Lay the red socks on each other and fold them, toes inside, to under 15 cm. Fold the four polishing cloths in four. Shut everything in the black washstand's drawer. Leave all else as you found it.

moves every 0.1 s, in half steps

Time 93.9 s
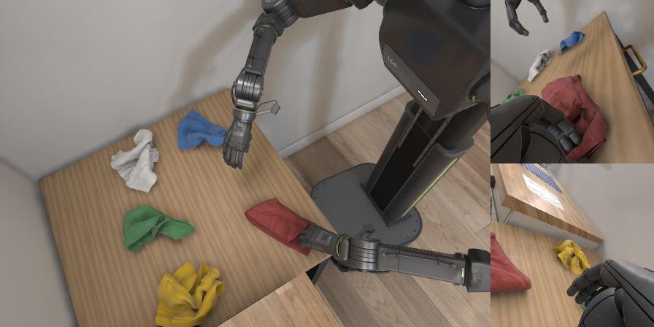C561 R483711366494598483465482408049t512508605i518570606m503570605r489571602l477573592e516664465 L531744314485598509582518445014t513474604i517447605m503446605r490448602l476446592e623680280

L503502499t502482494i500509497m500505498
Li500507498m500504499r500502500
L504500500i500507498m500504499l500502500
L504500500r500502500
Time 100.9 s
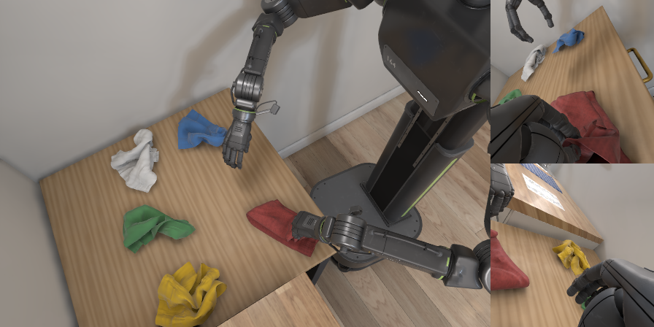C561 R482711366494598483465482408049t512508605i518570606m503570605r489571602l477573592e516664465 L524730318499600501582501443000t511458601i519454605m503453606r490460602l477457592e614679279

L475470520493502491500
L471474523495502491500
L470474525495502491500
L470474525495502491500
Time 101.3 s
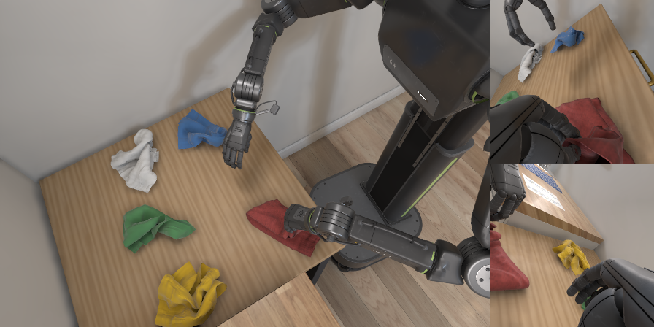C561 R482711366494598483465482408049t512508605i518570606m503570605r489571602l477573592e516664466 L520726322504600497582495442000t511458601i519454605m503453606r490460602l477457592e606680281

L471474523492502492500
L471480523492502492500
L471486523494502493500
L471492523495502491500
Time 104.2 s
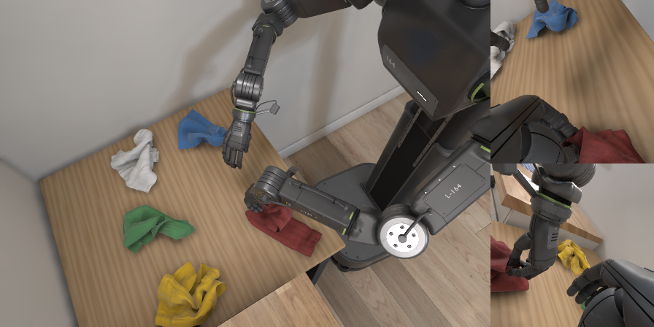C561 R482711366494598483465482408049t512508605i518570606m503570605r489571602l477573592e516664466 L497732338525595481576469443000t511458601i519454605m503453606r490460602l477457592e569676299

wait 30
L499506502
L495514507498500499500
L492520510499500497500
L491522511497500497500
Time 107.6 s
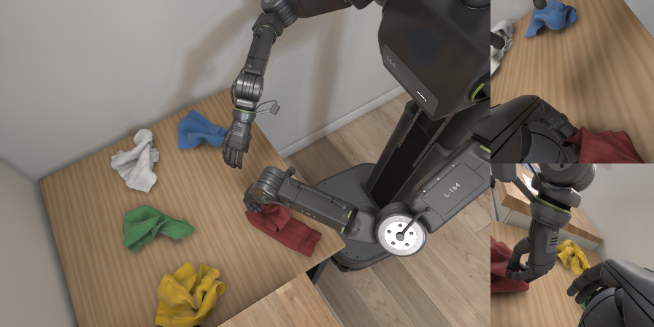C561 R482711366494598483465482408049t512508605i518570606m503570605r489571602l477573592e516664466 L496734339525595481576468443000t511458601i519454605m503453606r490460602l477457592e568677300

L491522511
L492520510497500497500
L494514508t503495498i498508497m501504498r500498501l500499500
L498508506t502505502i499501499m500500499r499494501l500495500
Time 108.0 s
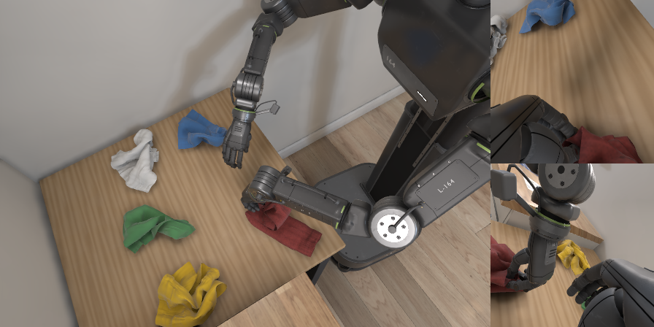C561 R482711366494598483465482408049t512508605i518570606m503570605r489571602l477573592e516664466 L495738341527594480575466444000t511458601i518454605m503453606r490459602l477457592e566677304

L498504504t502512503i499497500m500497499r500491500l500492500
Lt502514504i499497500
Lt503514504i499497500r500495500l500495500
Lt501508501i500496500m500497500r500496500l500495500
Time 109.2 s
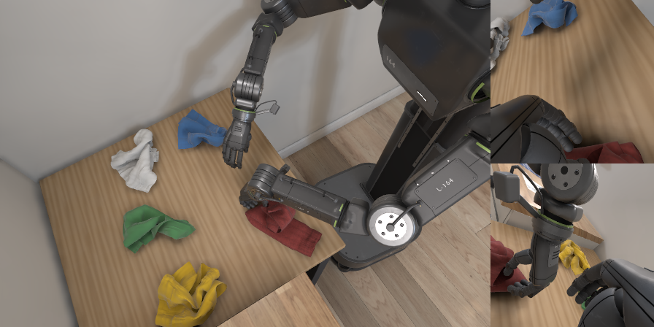C561 R482711366494598483465482408049t512508605i518570606m503570605r489571602l477573592e516664466 L493736342526595480576468444017t512475604i518446605m503446605r490445602l477444592e565677304

L496464505506500507500t500501500
L496464505506500507500t500501500i500499500r500499500l500499500
L496464505504500506500
L496464505504500506500
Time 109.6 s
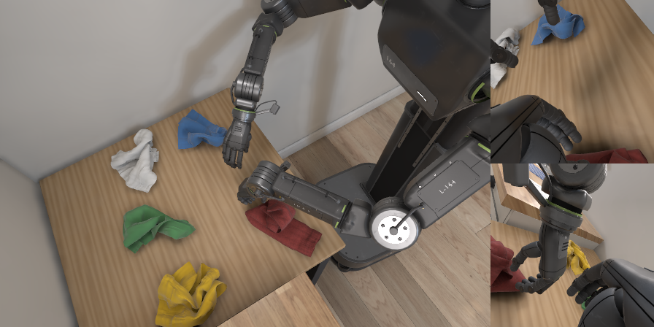C561 R482711366494598483465482408049t512508605i518570606m503570605r489571602l477573592e516664466 L492731343522596483577472443019t512476604i518445605m503445605r490444602l477443592e566676303

hold
L500484500
hold
hold
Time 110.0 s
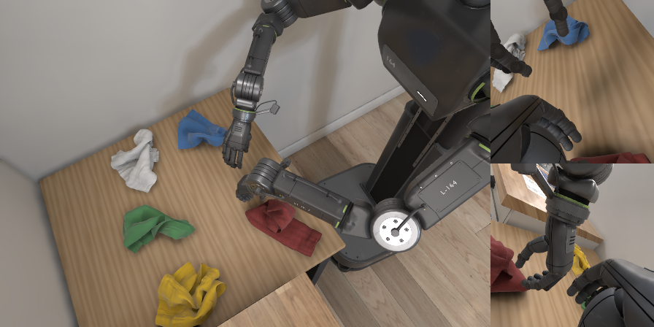C561 R482711366494598483465482408049t512508605i518570606m503570605r489571602l477573592e516664466 L492727343521597484577474442019t512476604i518444605m503445605r490444602l477443592e566675302

hold
L524494484503500503500t500501500m500499500
L543488468505500509500r500499500l500499500
L561482456508498512500
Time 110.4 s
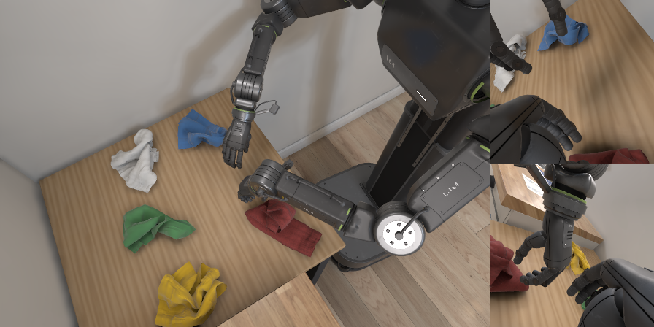C561 R482711366494598483465482408049t512508605i518570606m503570605r489571602l477573592e516664466 L494727342519597485578476442020t512477604i518444605m503444605r490444602l477442592e569676299

R505498498 L569478448510498513500i500499500
L570478447510498513500e581498430
L570480447510498513500e582492432
L569480448510498513500
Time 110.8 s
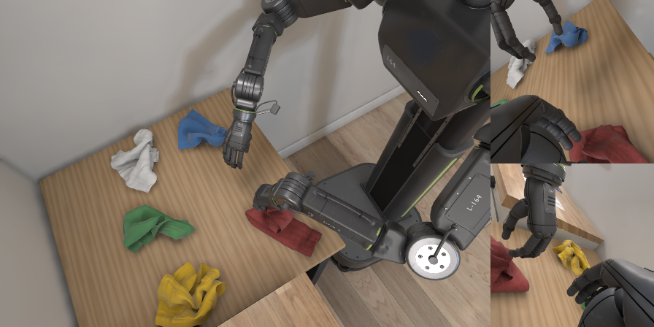C561 R483711366494598483465482408049t512508605i518570606m503570605r489571602l477573592e516664466 L504724333512599490580485442021t512477604i518443605m503444605r490443602l477442592e582677287

L569482448511498511500
L571496449511498511500
L571512449508498512500
L570526451508498512500
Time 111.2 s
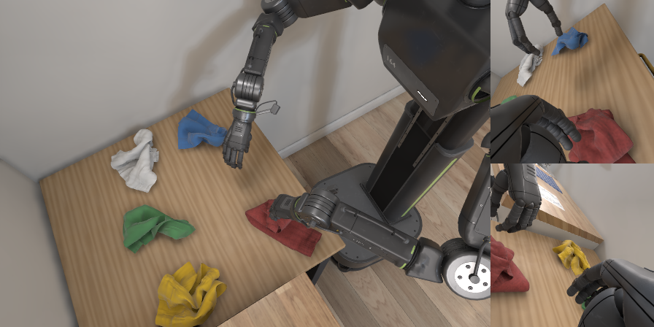C561 R482711366494598483465482408049t512508605i518570606m503570605r489571602l477573592e516664466 L515723326505600496581494442021t512477604i518443605m503444605r490443602l477442592e596675279

L570532451508498512500
L570534451510498513500
L571534449510498513500
L571534449510496513500
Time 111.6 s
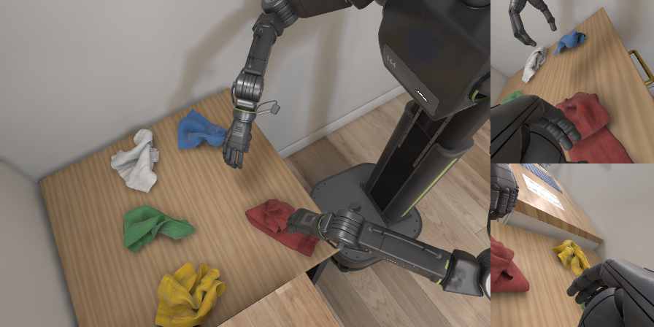C561 R482711366494598483465482408049t512508605i518570606m503570605r489571602l477573592e516664466 L525728318498600501582502443021t512477604i518443605m503444605r490443602l477442592e611672273

L567532452508496512500
L549524464
hold
hold
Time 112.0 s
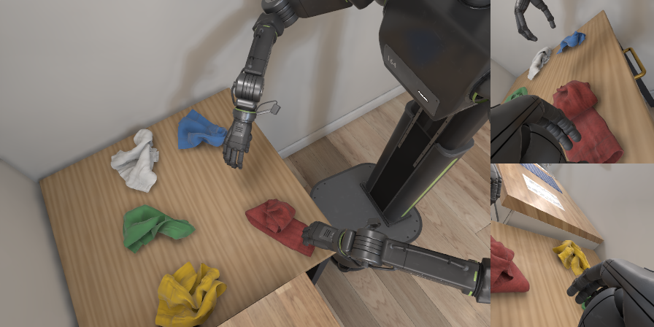C561 R483711366494598483465482408049t512508605i518570606m503570605r489571602l477573592e516664465 L533732311493600504583509445021t512477604i518443605m503444605r490443602l477442592e621667271

hold
hold
hold
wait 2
L499510502501500503500
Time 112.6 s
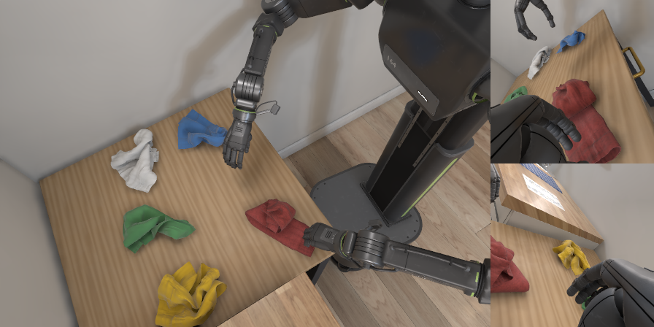C561 R483711366494598483465482408049t512508605i518570606m503570605r489571602l477573592e516664465 L534732311493600504583508445021t512477604i518443605m503444605r490443602l477442592e621667271

L495520502
L493530501503500503500
L491532501503500503500
L489532500
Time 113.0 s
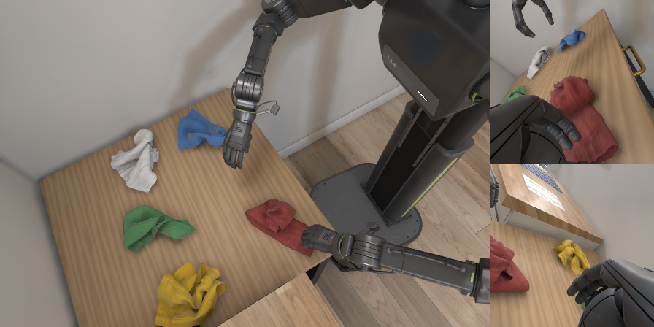C561 R482711366494598483465482408049t512508605i518570606m503570605r489571602l477573592e516664465 L533736311491599506583510445021t512477604i518443605m503444605r490443602l477442592e620669272

L491532501501500503500
L493528501501500503500
L495524502
L497520503
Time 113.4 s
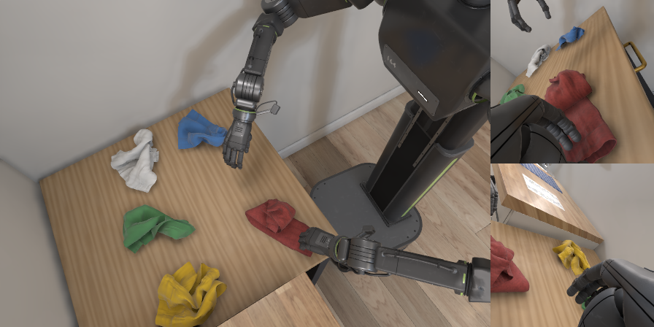C561 R482711366494598483465482408049t512508605i518570606m503570605r489571602l477573592e516664465 L531741311490599507582512445021t512477604i518443605m503444605r490443602l477442592e619672273

L497518503
L498518504
L498516504
L499512502
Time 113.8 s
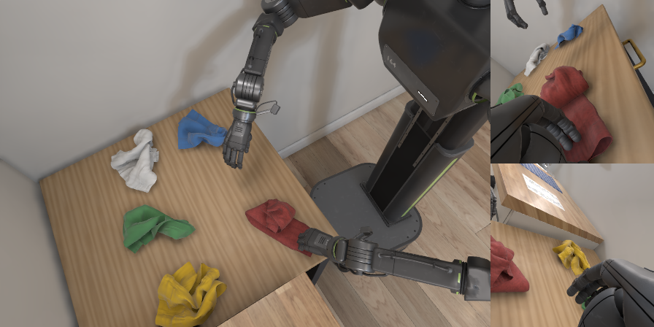C561 R483711366494598483465482408049t512508605i518570606m503570605r489571602l477573592e516664465 L530744312490599507582512445021t512477604i518443605m503444605r490443602l477442592e618673275

hold
hold
Lt500499500i500502500m500501500r500502500l500501500
Lt501493499i500503500r500505500l500505500
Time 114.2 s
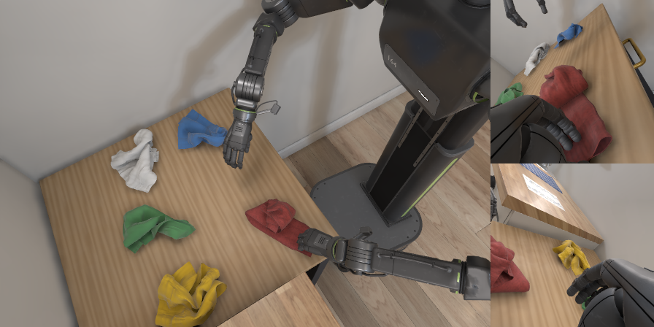C561 R483711366494598483465482408049t512508605i518570606m503570605r489571602l477573592e516664465 L530744312490599507583512445021t513477604i518444605m503444605r490444602l477442592e617674275

Lt501486496i500507498m501504499
Lt502479493i500509497m501505498r500504500l500504500
Lt501486495i500507498r500503500l500503500
Lt500496499i500502500m500502500
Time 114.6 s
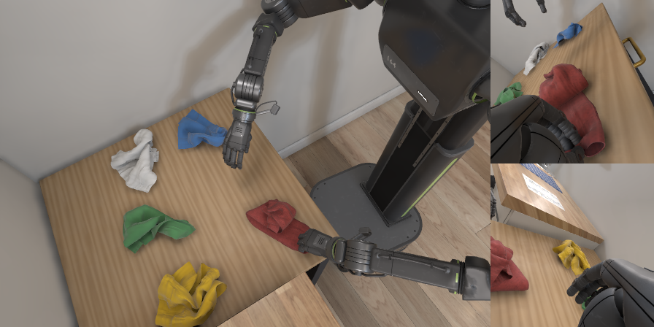C561 R482711366494598483465482408049t512508605i518570606m503570605r489571602l477573592e516664465 L530745312490599507582512445000t514462600i518451603m504448603r490449602l477447592e617674275

Lr500502500l500502500
Lm500501501l500502500
Lt500497500i500503500m500502500r500502500l500502500
Li500504499m500503499r500502500l500502500
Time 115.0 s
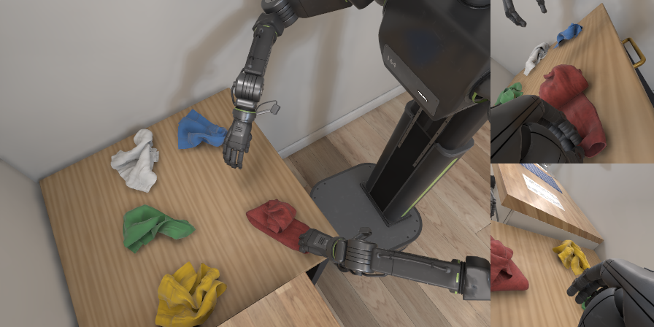C561 R483711366494598483465482408049t512508605i518570606m503570605r489571602l477573592e516664466 L530745312490599507582512445000t514463601i518451604m504450604r490451602l477450592e617674275

Lt501494498i500505498m500503499r500502500
Lt501492497i499507498m500504499r500502500l500502500
Lt501491497
Lt501491496i499508498
Lt501489495i500509497m500503499r500502500l500501500
Lm500504499l500502500
hold
Lt501489495i499510497r500501500
Lm500503499
Lt501488495r500501500
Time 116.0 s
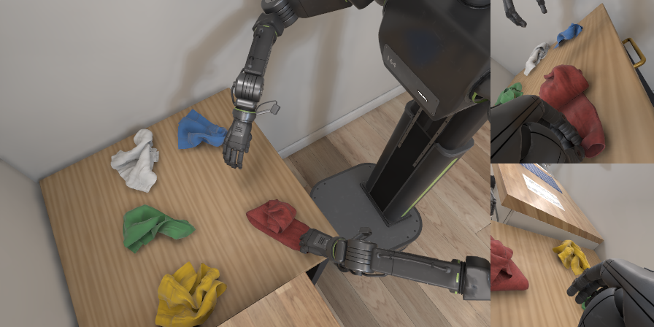C561 R483711366494598483465482408049t512508605i518570606m503570605r489571602l477573592e516664465 L530745312490599507582512445000t514462602i517451605m503454604r490455602l477454592e617674275

Li500510496m500503499l500501500
Lr500501500
Lt501487494i500511496m500504499r500501500
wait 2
L500490504r500501500l500501500
L500480506497500497500
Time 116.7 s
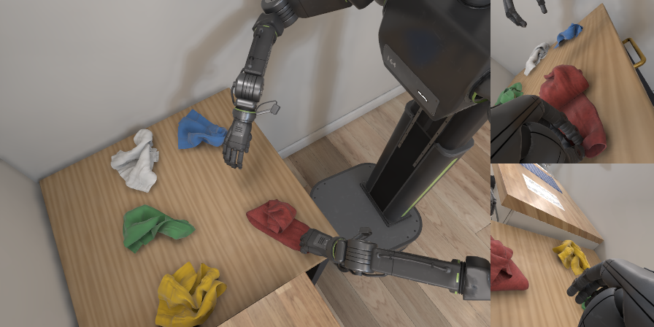C561 R483711366494598483465482408049t512508605i518570606m503570605r489571602l477573592e516664465 L530745312490599507582512445000t514461602i519451605m503455604r490457602l476455592e617674275

L497472507
L495468507495500496500
L492466510496500494500
L488466512496500494500
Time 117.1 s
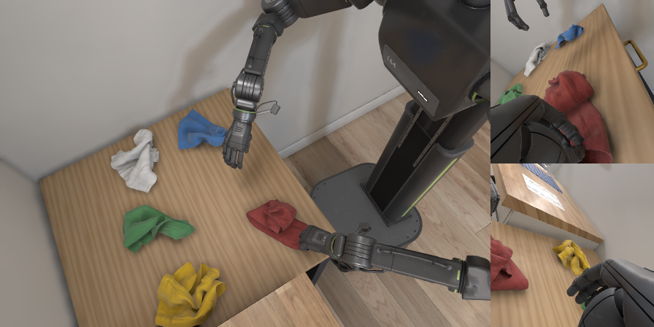C561 R483711366494598483465482408049t512508605i518570606m503570605r489571602l477573592e516664465 L529740313492600505583509445000t514461602i519451605m503455604r490457602l476456592e617673274

L486466514496502494500
L484466513496502494500
L483466515496502494500
L483468515494502493500
